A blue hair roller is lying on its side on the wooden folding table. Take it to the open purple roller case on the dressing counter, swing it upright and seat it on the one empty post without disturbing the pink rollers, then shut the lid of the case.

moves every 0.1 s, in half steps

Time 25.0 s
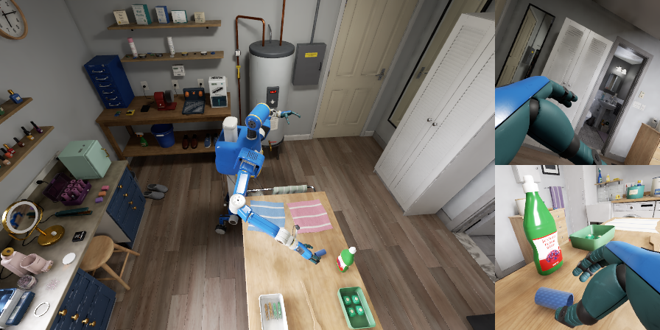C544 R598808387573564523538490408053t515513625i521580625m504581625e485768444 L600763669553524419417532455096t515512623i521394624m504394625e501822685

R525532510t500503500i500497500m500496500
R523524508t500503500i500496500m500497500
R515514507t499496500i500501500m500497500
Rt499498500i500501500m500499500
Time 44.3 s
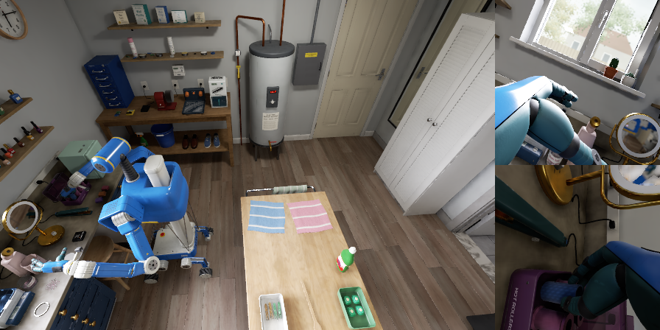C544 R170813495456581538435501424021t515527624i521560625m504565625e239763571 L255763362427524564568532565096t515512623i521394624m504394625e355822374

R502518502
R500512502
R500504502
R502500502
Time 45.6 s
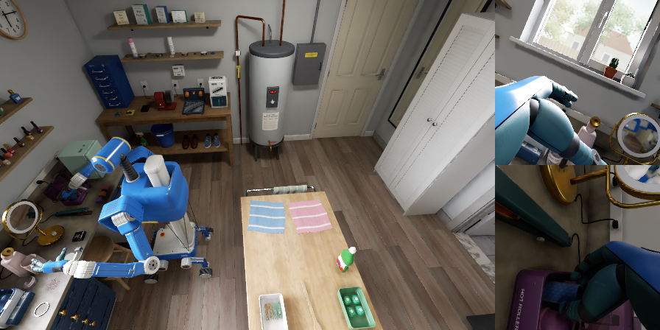C544 R170815495456581538435501424037t515520624i521571625m504573625e239765571 L255763362427524564568532565096t515512623i521394624m504394625e355822374

Ri500503500
R502486502
R500464502
R493440507494504500500t500499500i500501500m500501500
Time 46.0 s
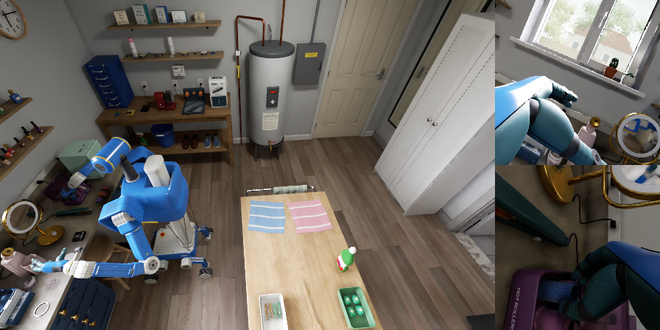C544 R169812495456581538435500424037t515521624i521573625m504573625e239763571 L255763362427524564569532565096t515512623i521394624m504394625e355822374

R481424514484512501500
R462414527472522502500t500497500i500504500m500504500
R445406539460530503500
R434402548452534502500t500495500i500505500m500505500
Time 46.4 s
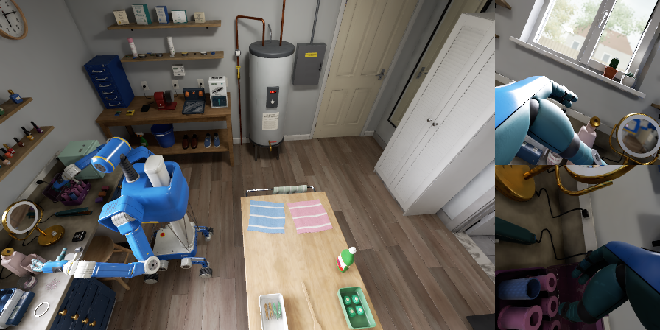C544 R162796500460587528425486436043t515518624i521576625m504576625e241758574 L255763362427524564568532565096t515512623i521394624m504394625e355822374

R430406550450536502500
R430426548450536502500t500494500i500505500m500505500
R427458544452536504500
R429500540456534504500t500494500i500506500m500506500
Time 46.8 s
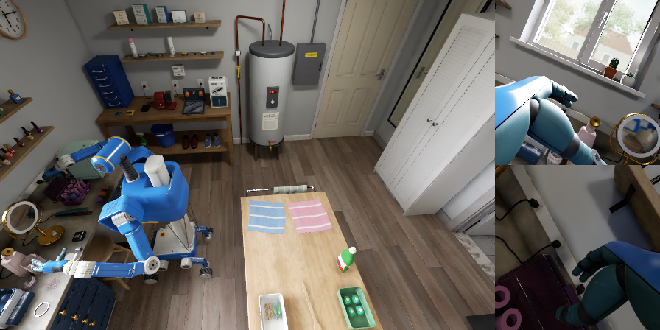C544 R148785507463593507413468462054t515512624i521581625m504581625e242757576 L255763362427524564568532565096t515512623i521394624m504394625e355822374

R432540534460530503500
R444558527468524503500t501495500i500504500m500504500
R457554518476518502500
R475534510486512503500
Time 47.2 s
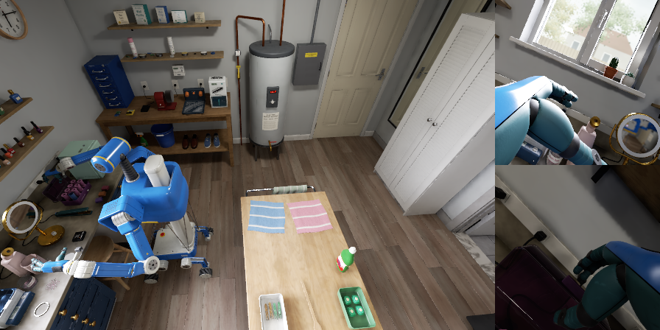C544 R138794511462592495409462483064t515507624i521586625m504586625e241765574 L255763362427524564569532565096t515512623i521394624m504394625e355822374

hold
R500502502
hold
hold
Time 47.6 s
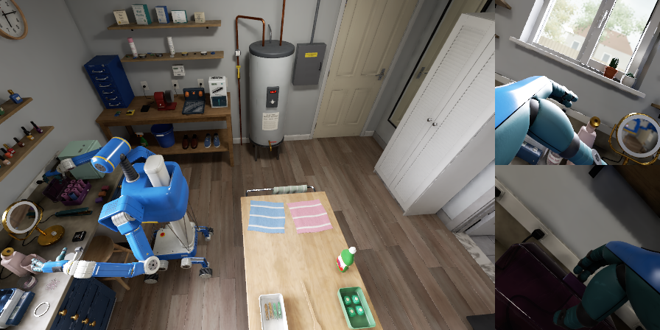C544 R137796512461592494409461485064t515507624i521586625m504586625e241767573 L255763362427524564568532565096t515512623i521394624m504394625e355822374

R492504499
R484514497498498498500
R486524495
R498530500
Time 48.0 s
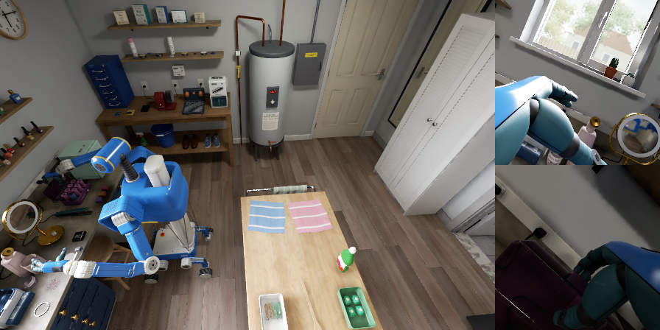C544 R135799511462592493409461485064t515507624i521586625m504586625e240768572 L255763362427524564568532565096t515512623i521394624m504394625e355822374

R514520503
R526504504
R533486505
R537478505
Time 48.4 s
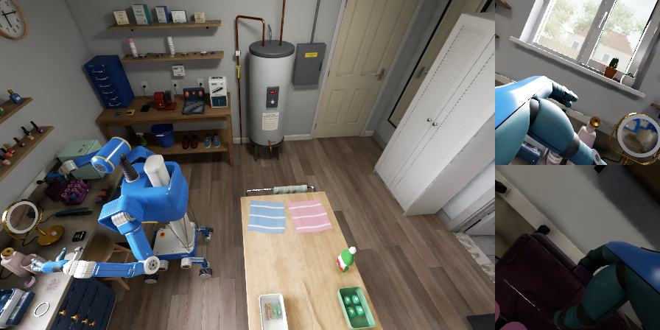C544 R139800512462592493409461485065t515507624i521587625m504586625e242769574 L255763362427524564569532565096t515512623i521394624m504394625e355822374

R549472506494500498500
R561470507488498497500i499499501
R571476506484494499500
R573486506484490503500
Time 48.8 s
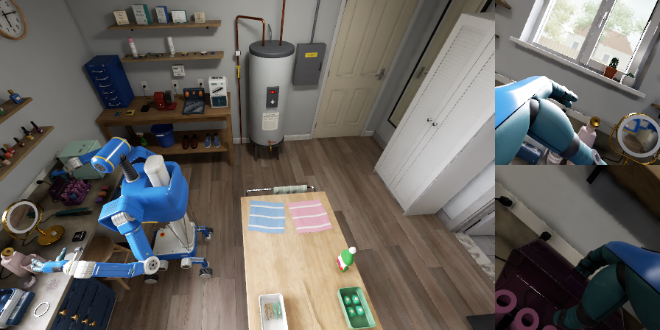C544 R150796512462592486409460486065t515507624i521587626m504586625e248767582 L255763362427524564569532565096t515512623i521394624m504394625e355822374

R575498504485488507500
R570506502487486511500t500505500i500501500m500496500
R564516501489484517500i501499500m500499500
R558522501490482523500t500509500i500496500m500498500
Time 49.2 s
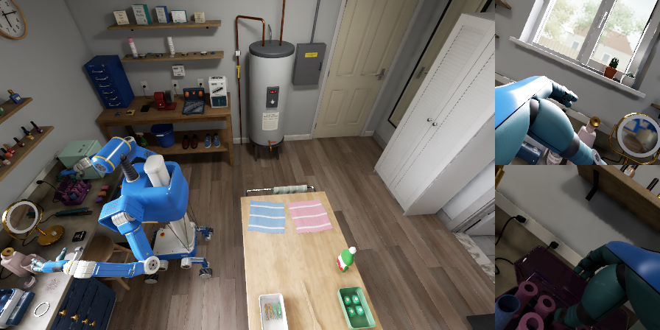C544 R162797512456586475415451481061t516511624i521587626m504585625e258769591 L255763362427524564569532565096t515512623i521394624m504394625e355822374

R552530500490484527500t500511500i500493500m500497500e559562531
R548534494490484531500t500510499e562602517
R544538492491486533500t500496500i500498500e575670488
R538544497493490537500e596722446
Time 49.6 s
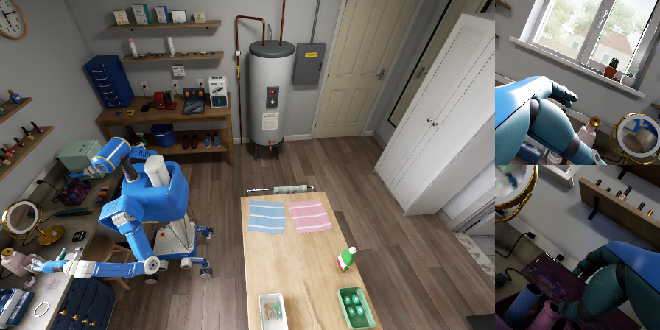C544 R171803510444574464429434476051t515516624i521582626m504582625e270787595 L255763362427524564569532565096t515512623i521394624m504394625e355822374

R533548507493498539500i501501499e611728413
R525548510495502539500e605682403
R519542509497502534500e583624415
R514532503498502526500e557574439
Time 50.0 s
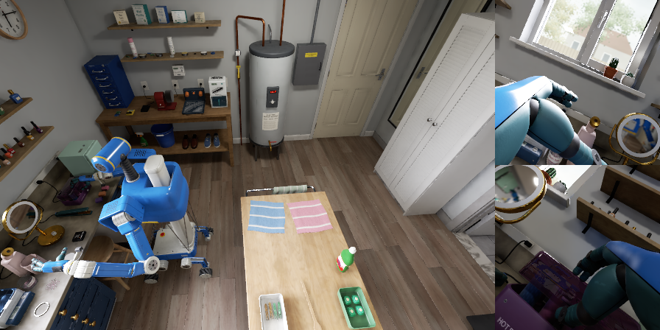C544 R175812511428558462446419478056t515511624i522583625m504582625e288821579 L255763362427524564569532565096t515512623i521394624m504394625e355822374

R510522501497502518500e537542461
R506514500499500512500e522524476
R504508500499500508500e513514483
R502502500e507508491
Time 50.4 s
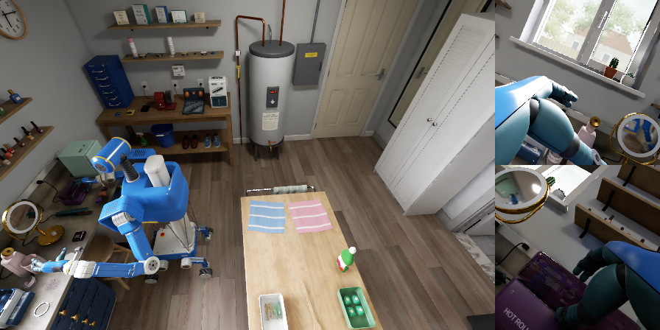C544 R175814511423552462452415479056t515511624i522583625m504582625e294828573 L255763362427524564569532565096t515512623i521394624m504394625e355822374

R502502502500500504500
R502502502
R502500502500500502500
R502500500498500502500
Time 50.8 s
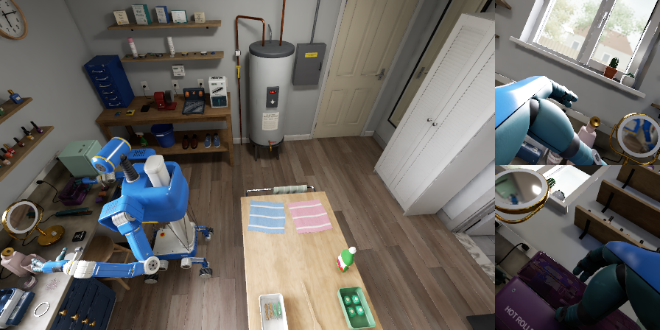C544 R175815511423551463454414478056t515511624i522583625m504582625e294828573 L255763362427524564568532565096t515512623i521394624m504394625e355822374

hold
R504500500500500502500
R504500502
hold
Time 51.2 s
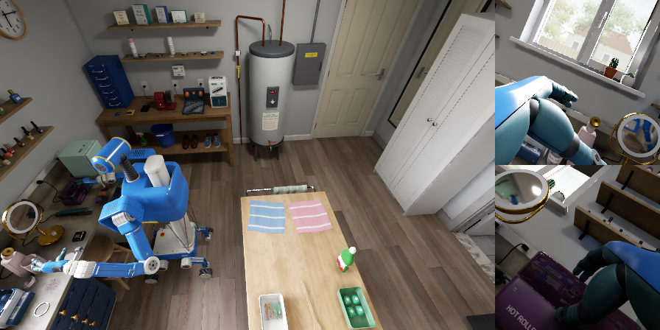C544 R176815511422550463455414478056t515511624i522583625m504582625e295829572 L255763362427524564568532565096t515512623i521394624m504394625e355822374

R504500502
R504500500
R504500500
hold
hold
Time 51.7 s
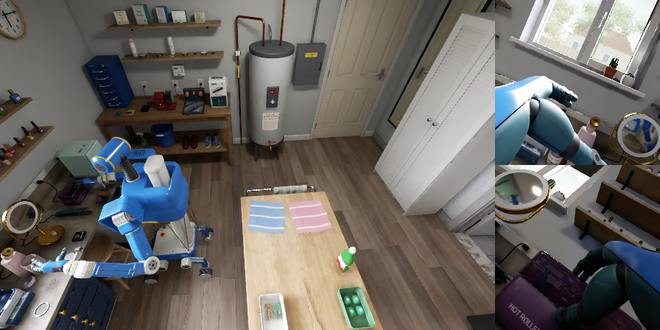C544 R176816511422550463455414478056t515511624i522583625m504582625e296829572 L255763362427524564569532565096t515512623i521394624m504394625e355822374

R519484511502500502500t500496500i500504500m500505500
R538466521504500500500t500494500i500505500m500506500
R553434530507496493500t500491500i500509500m500510500
R557408530509490487500t500495500i500504500m500504500
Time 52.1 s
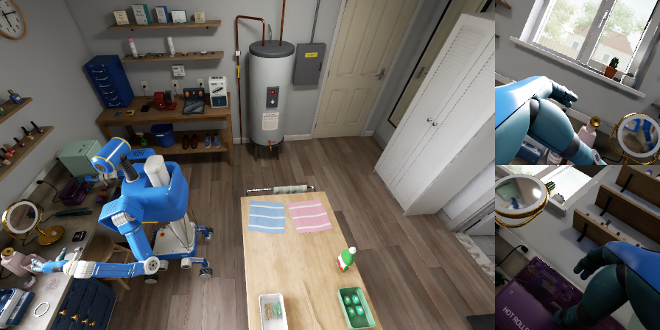C544 R181811514423552463454415476067t515506625i522588625m504588625e299826578 L255763362427524564569532565096t515512623i521394624m504394625e355822374

R550388526511486481500t500491500i500509500m500509500
R544388523510486477500t500495500i499505500m500505500
R533406515510488479500t500493500i499507500m500507500
R525432510507490485500
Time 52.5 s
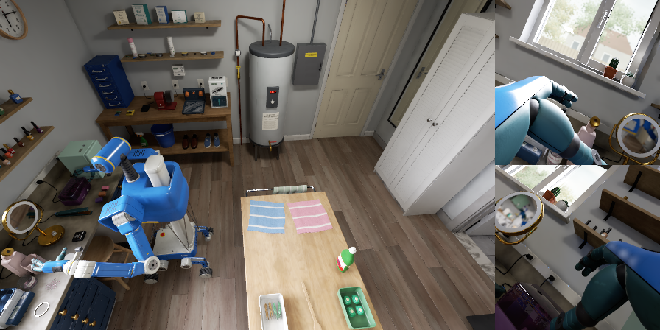C544 R190792518434564461445423466083t515498625i521596625m504596625e295803597 L255763362427524564568532565096t515512623i521394624m504394625e355822374

R512462505
hold
R502494500500500500500
hold
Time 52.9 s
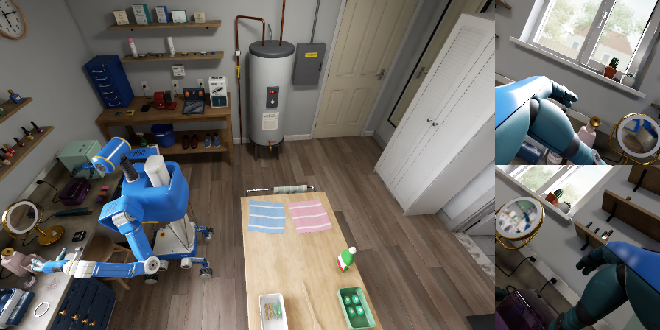C544 R192787519437567460444426464088t515495625i521598625m504598625e294795601 L255763362427524564568532565096t515512623i521394624m504394625e355822374

hold
hold
hold
hold
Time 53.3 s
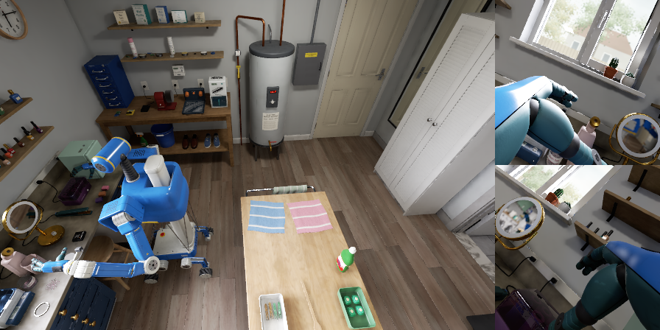C544 R192787519437567461444426464088t515495625i521598625m504598625e294795601 L255763362427524564568532565096t515512623i521394624m504394625e355822374

hold
hold
hold
hold
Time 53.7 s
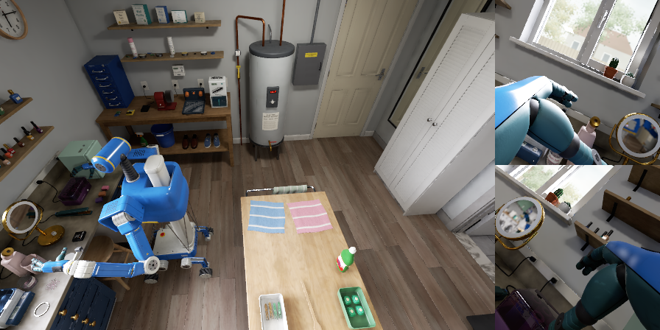C544 R192787519437567461444426464088t515495625i521598625m504598625e294795601 L255763362427524564569532565096t515512623i521394624m504394625e355822374

done
